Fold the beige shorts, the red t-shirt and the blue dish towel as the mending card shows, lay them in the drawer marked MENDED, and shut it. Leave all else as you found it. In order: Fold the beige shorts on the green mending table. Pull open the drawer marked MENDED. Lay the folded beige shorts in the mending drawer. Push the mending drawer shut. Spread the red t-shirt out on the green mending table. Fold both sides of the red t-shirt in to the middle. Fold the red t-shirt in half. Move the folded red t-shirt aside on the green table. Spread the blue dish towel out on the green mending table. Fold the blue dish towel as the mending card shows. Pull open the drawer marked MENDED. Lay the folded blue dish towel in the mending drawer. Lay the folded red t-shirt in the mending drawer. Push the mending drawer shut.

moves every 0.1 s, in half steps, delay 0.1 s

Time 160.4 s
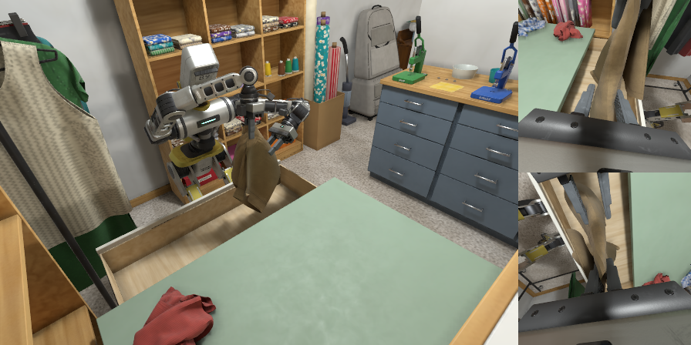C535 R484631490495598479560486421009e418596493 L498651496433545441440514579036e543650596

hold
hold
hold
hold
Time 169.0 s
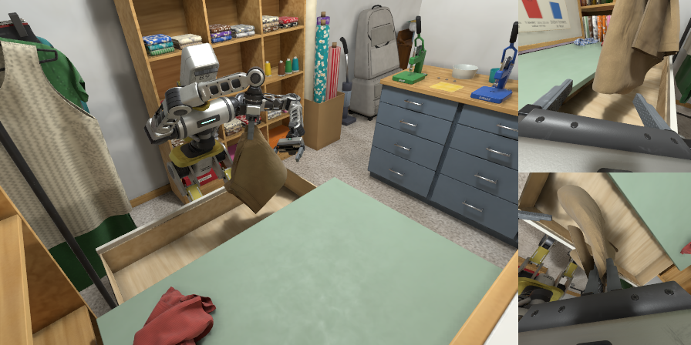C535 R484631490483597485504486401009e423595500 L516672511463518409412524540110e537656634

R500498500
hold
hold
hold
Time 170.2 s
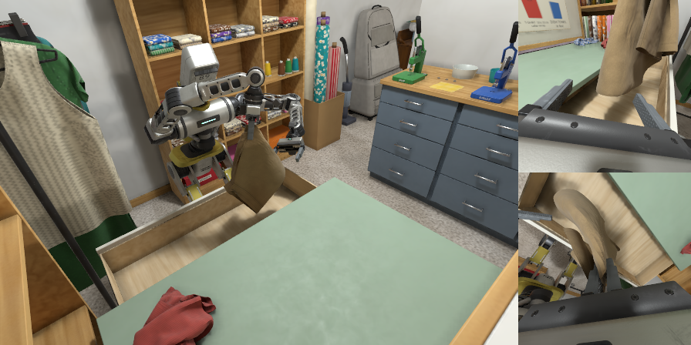C535 R484631490483597485504486401009e423595500 L516672512463518409412524540110e537656633

hold
hold
hold
hold
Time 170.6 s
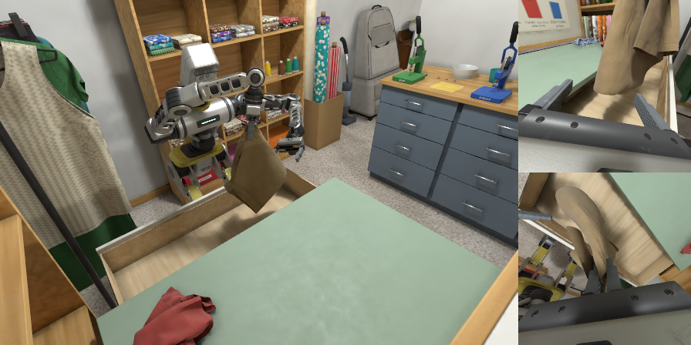C535 R484631490483597485504486401009e423595500 L516672512463518409412524540110e537656633

hold
hold
hold
hold
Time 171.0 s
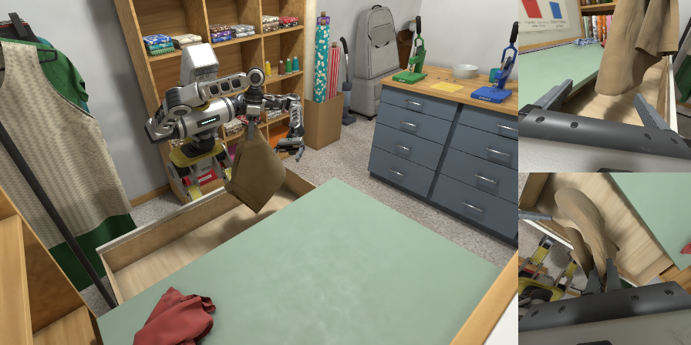C535 R484631490483597485504486401009e423595500 L516672512463518409412524540110e537656633

hold
hold
hold
hold
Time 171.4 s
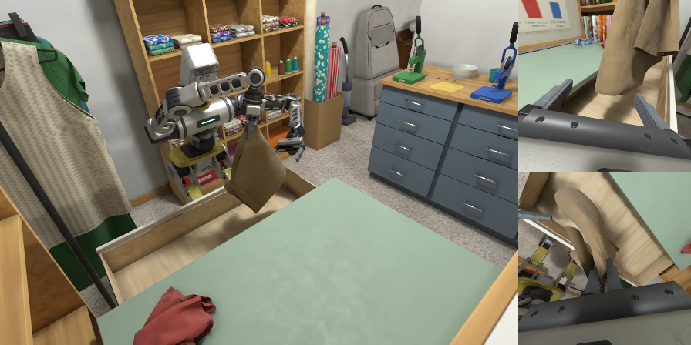C535 R484631490483597485504486401009e423595500 L516672512463518409412524540110e537656633

hold
hold
hold
L487502482
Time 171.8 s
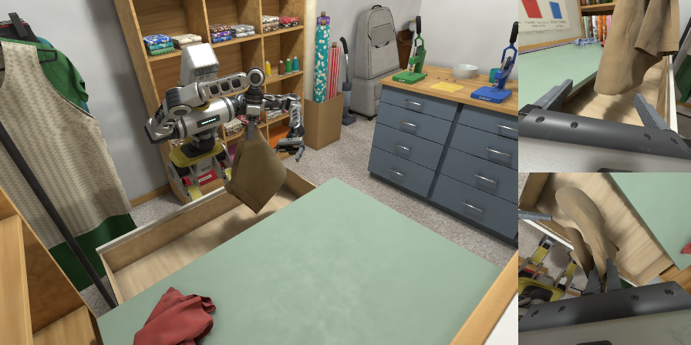C535 R484631490483597485504486401009e423595500 L516672512463518409412524540110e537656634

L477506463
L474506456
L477506463
L481504472
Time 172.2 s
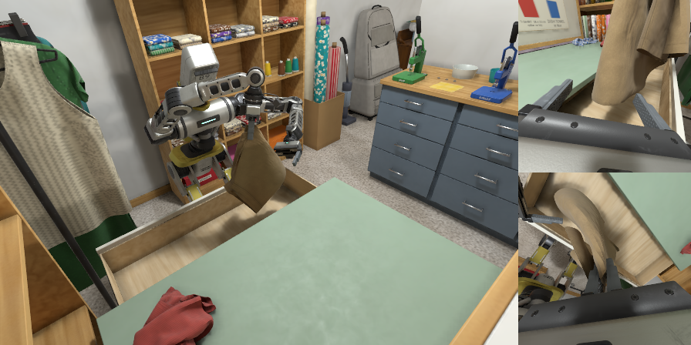C535 R484631490483597485504486401009e423595500 L511673503463518409412524540110e539658625

L486504479500500500473
L492502485
L496502491500500500460
L498502495500500500474
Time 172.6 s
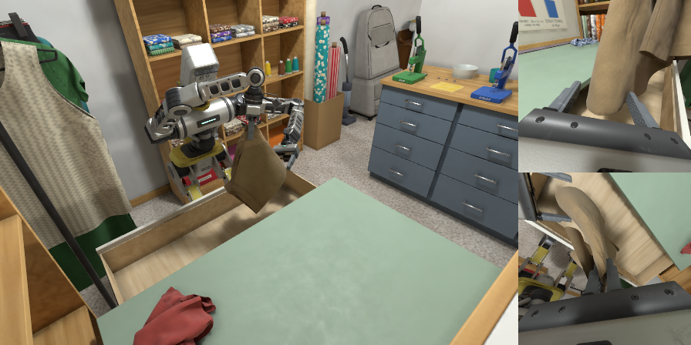C535 R484631490483597485504486401009e423595500 L509674500463518409412524540069e540659621

L498500495500500500469
L498500495
L497500496500500500490
L497502496500500500490
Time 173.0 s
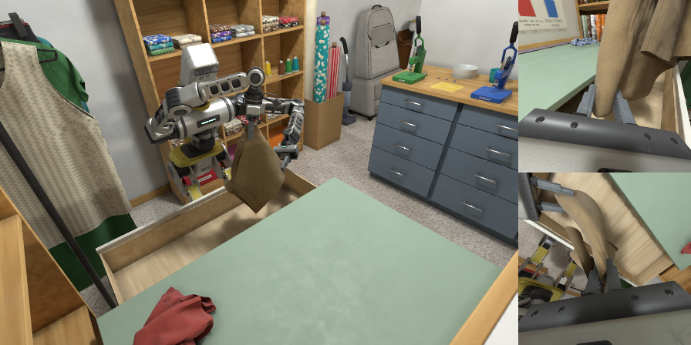C535 R484631490483597485504486401009e423595500 L508674499463518409412524540022e541659620

L498502495500500500490
L500502496500500500490
L498500499500500500493
L499500502500500500493
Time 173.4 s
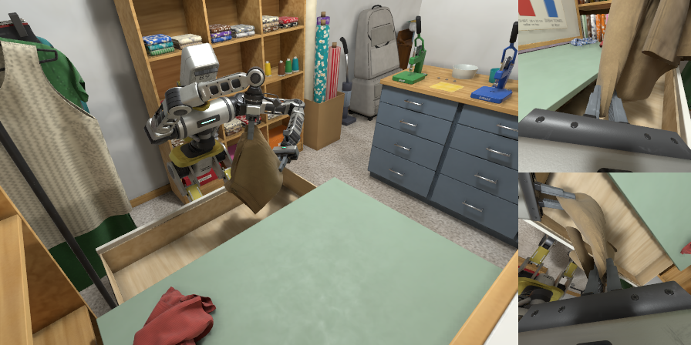C535 R484631490483597485504486401009e423595500 L508675498463518409412523540012e541659619

L500500500500500500494
L500500500500500500494
L500500500500500500494
hold
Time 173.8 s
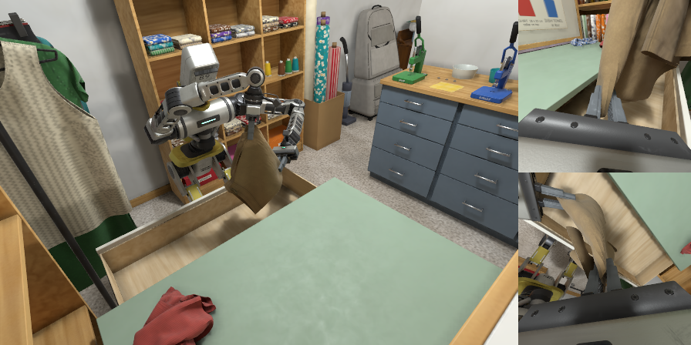C535 R484631490483597485504486401009e423595500 L508675498463518409412524540012e541659619

hold
hold
hold
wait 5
R498498492503492495500 L505490503512504495500
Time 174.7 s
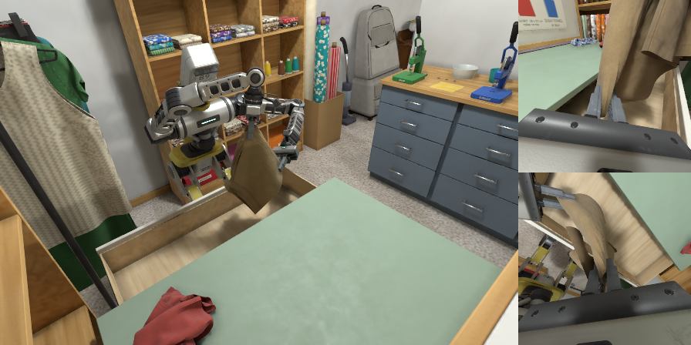C535 R484631490483597485504486401009e423595500 L508675498463518409412524540012e541659619

R493500483504484488500 L512480507523508492500
R490502476505482487500 L519474508526510489500
R493502480505482487500 L517478507525510491500
R494504481507480488500 L517478507525508491500
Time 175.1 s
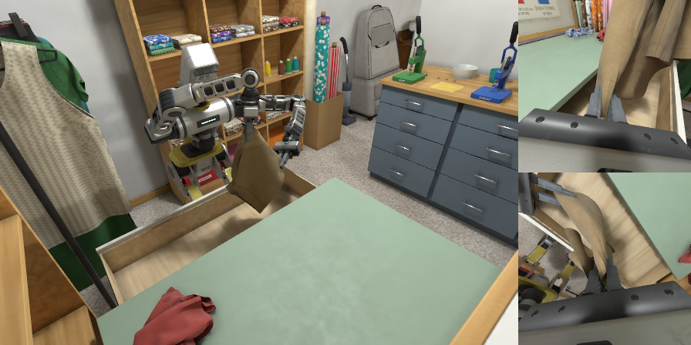C535 R483631487491599487512488402009e418594495 L510671499460531414415522547012e542651618

R494504481507480488500 L515478506528508490500
R494506481505480487500 L515478506528510490500e506466476
R495508484505482487500 L515478506526510489500
R497508485507482488500 L512480507525510491500
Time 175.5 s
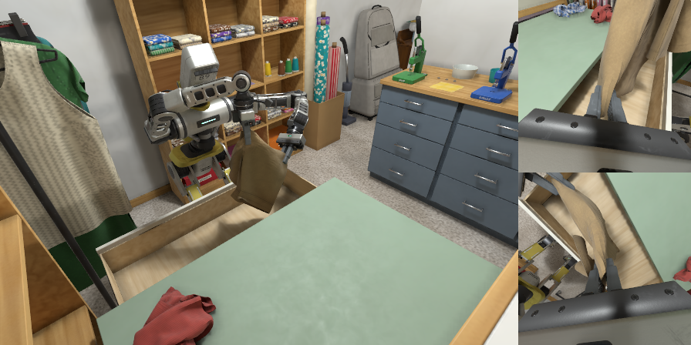C535 R482633483502599490526490404009e410595489 L514667500458550425420518557012e544644613

R499508486507480488500 L512480507525510491500
R499508488505480487500 L513480505526508489500
R499508488505482487500 L512480504526508489500
R501508489506484485500 L511482506520506488500
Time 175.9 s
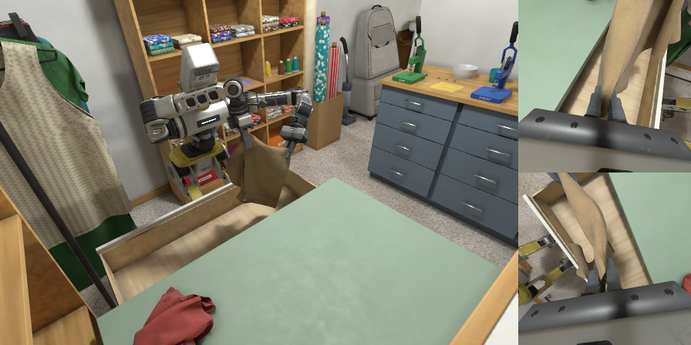C535 R481635480512599495538491408009e404598483 L517662502457566439425512565012e544639606

R502510492508488486500e475510484 L512484507515506485500
R503512495507490488500e476510485 L513484505513504484500
R504512493505490487500 L512482504513504484500
R503516490505490487500 L510482503513504484500
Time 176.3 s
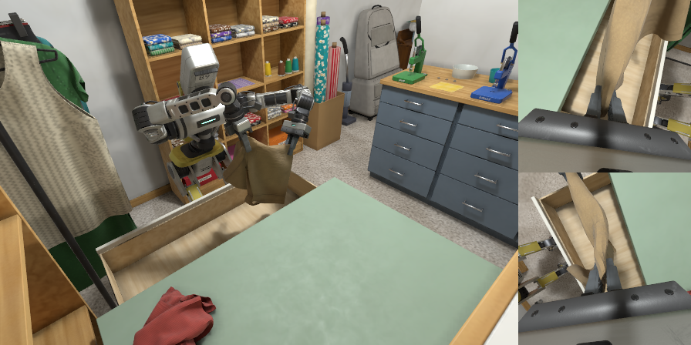C535 R482637478523597502546491412009e399601479 L519659503462578450429510570012e543634600

R502516492505492487500 L512484504511504483500
R504518493507490488500 L511484506511504483500
R504520493508490486500 L509484505511504483500
R501522494506490485500 L510484503513504484500
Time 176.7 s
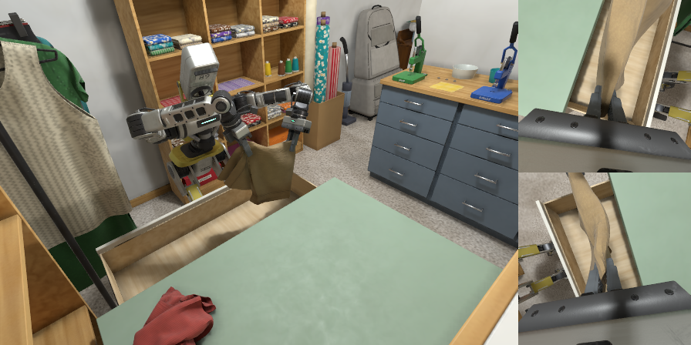C535 R483641476533594509552490415009e394607474 L522655504472587459433513573012e542627595

R501520494505490487500 L510486503513504484500
R503520495505490487500 L510486503511506483500
R503524495507490488500 L510486503511506483500
R501526494507490488500 L508486502511504483500
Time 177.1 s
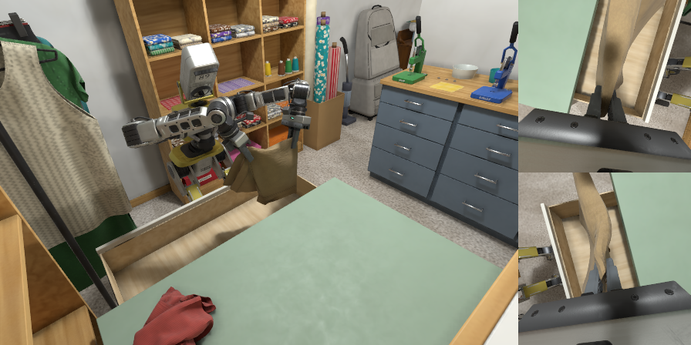C535 R483645475541590514556488418009e390611471 L523652504480592467437513576012e541624591

R501524494505492487500 L508488502513502484500
R502514496 L505492503507502490500
R499504497501498498500
hold
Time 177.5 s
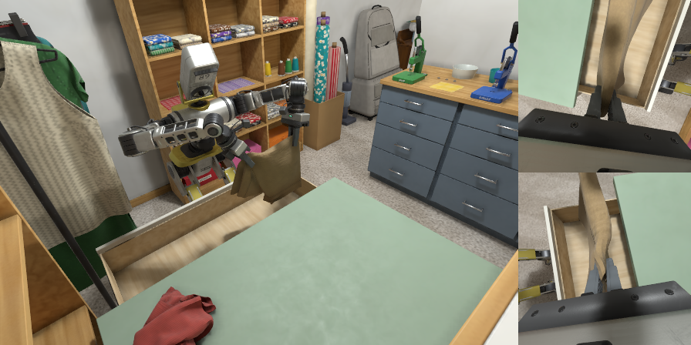C535 R484650474547586520559486421008e387617469 L525650504489596474440514579012e539620586

R498500499 L502498501
hold
hold
hold
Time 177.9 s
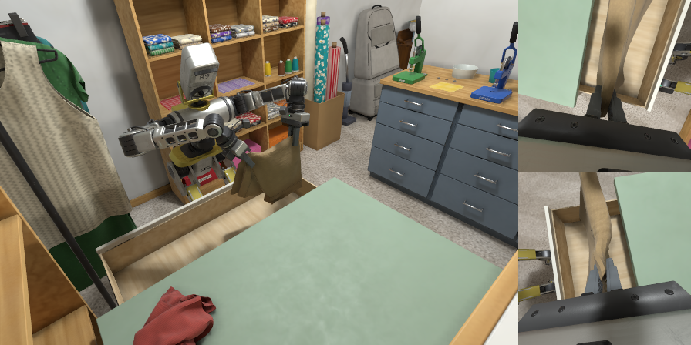C535 R484650474548585521560486421008e387617469 L525650504489596474440514579012e539620586

R506508476 L509506480501500498500
R513516455497500501500 L518516458502500496500
R516524445 L521522448502500496500
R516522449 L520522454500500496500
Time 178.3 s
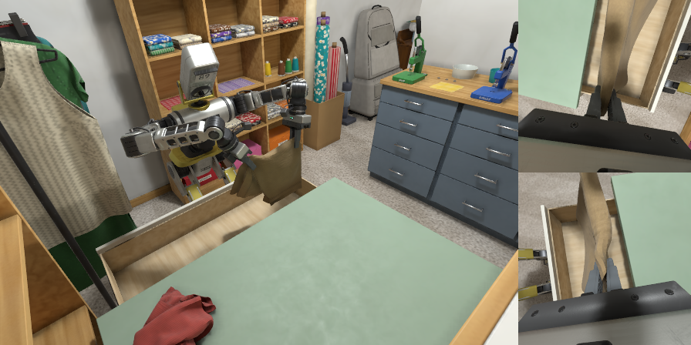C535 R486653468548586520560485421008e390620468 L527652499490596476440514579012e537621580

R515522456498500499500 L519522460498498495500
R513522459 L518524462498498495500
R510524465497502501500 L515524467500500496500
R507524470496502500500 L513524475501500494500
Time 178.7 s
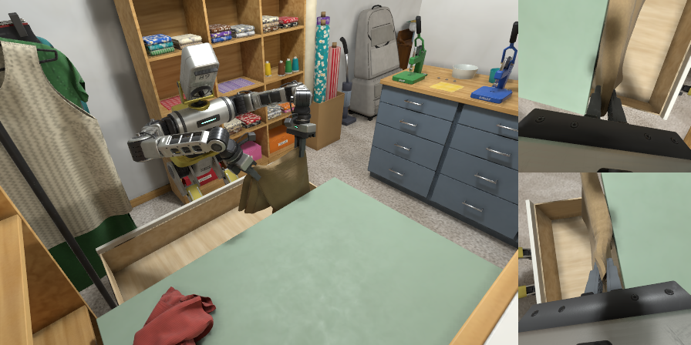C535 R489657460548585520560484422008e394622468 L530656491493597475440516579012e535622574

R505526478 L509526482
R501526485 L506526489500498496500
R499526493 L505528496e500504500
R497526496e496508498 L503528499
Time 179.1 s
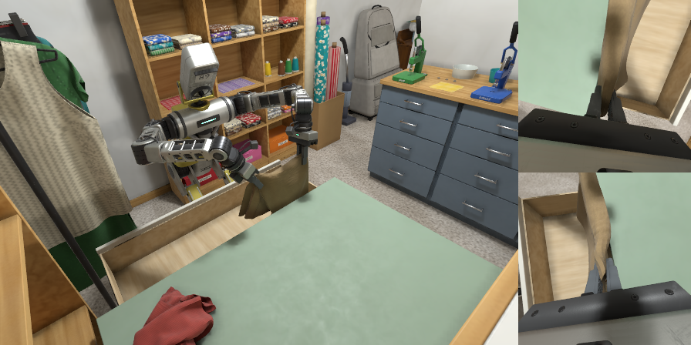C535 R491662456549585519560483422008e396625468 L532662487496597476441517579012e533624571

R499528497e496502500 L504528502
R498530499e496506498 L504530502
R496532498 L502534501
R496534498 L501536503
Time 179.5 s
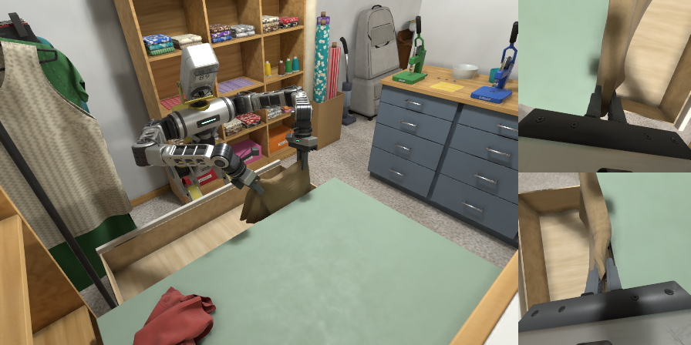C535 R491669456549585519560483422008e395628467 L532669486496597476441518578012e534626571

R494536503501500503500 L498538508504500502500
R488538509504500505500 L492540514507500504500
R481542519506500506500 L486542522506500506500
R476546528506500506500 L481544531506498506500
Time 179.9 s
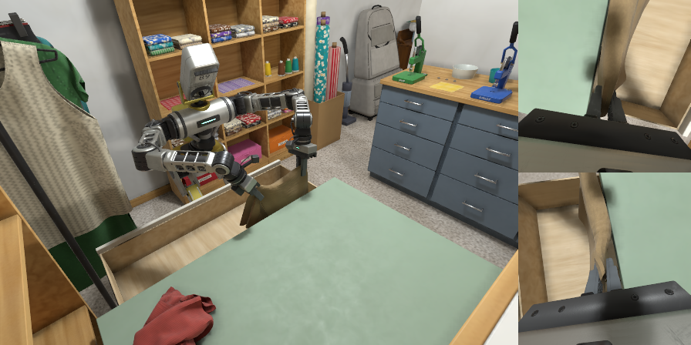C535 R490676457548585520560485421008e394631466 L531676488495597478441515579012e535629572

R470548534505500507500 L475548539507500504500
R467548537505502507500 L471550541509500505500
R466546538506502506500 L470550543508500507500
R468546537508500507500 L473548542508500507500
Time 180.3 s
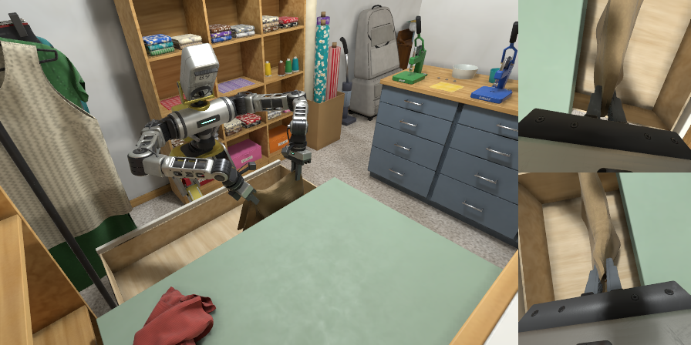C535 R484687465545586524560491421008e387635465 L525687496491598483440508580012e538634577

R469548536509500509500 L474546540508500507500
R471548532509500509500 L475548539510498507500
R471548532510500510500 L476548537511498508500
R470548534510500510500 L474550536511500508500
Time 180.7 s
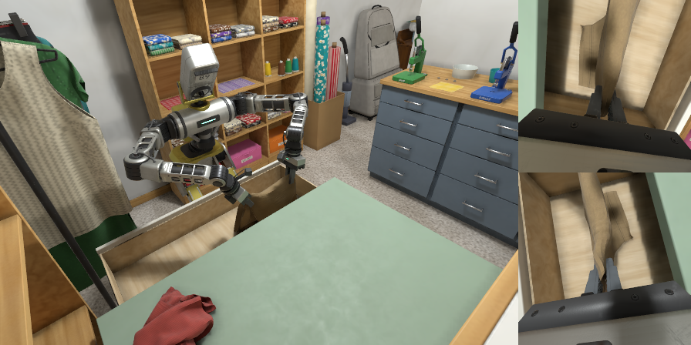C535 R479696472541586529560498420008e385638464 L520695503487598488440502580012e540637580

R470548534510500510500e491512500 L473548538511500508500
R471544532510500510500 L475546539511500508500
R472540530510500510500 L477540535511500508500
R473538529509500509500 L478536532511500508500
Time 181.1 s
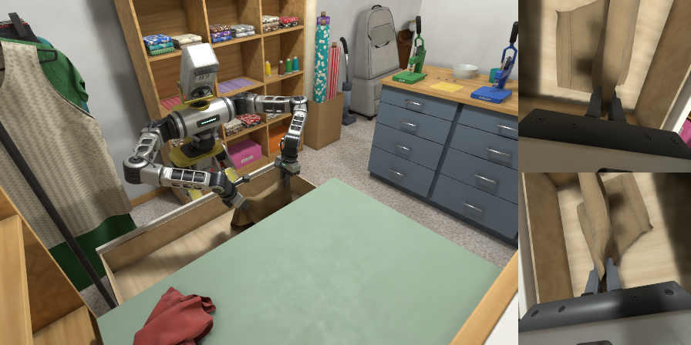C535 R473705479536586536560508421008e383642464 L514705510482598495440492580012e541641582

R477534526507500508500 L479532530510500507500
R479530523507500508500 L482530529509500505500
R480526521506500506500 L484528525507500504500
R480526521506500506500 L484526525506498506500e502504505
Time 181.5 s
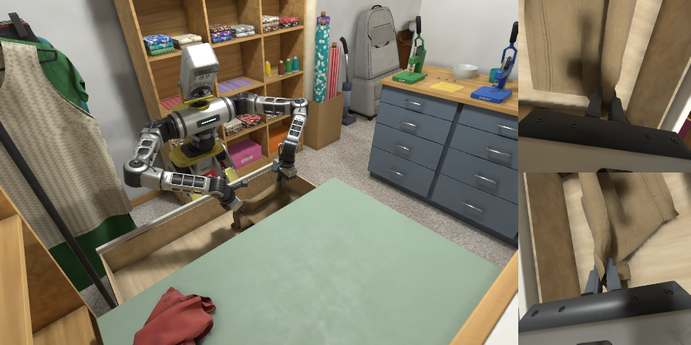C535 R468713485532585542560516421008e381646464 L510712516477597503441484579012e541645583

R481522519506500506500 L485524524506498506500e502502505
R482520520505500507500 L486520522507500504500e501508503
R483518518505500507500 L487518520507500504500
R485514515506500506500 L488514518506500506500
